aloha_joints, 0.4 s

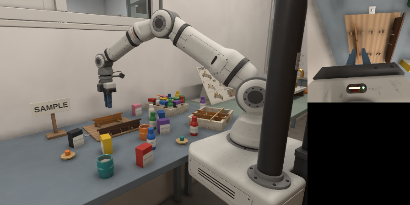R joints -26 49 68 0 64 108, 667 294 108, 0 0 -100, -99 -14 1, 18. Torso joints 521. Base. Camera -288 583 368, 83 -49 -25, -51 -86 -3
[-0.451, 0.858, 1.179, -0.001, 1.110, 1.878, 0.16, 0.521, 0.000, 0.000, 0.000]

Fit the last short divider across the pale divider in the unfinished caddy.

[-0.456, 0.895, 1.159, 0.002, 1.087, 1.890, 0.16, 0.521, 0.000, 0.000, 0.000]
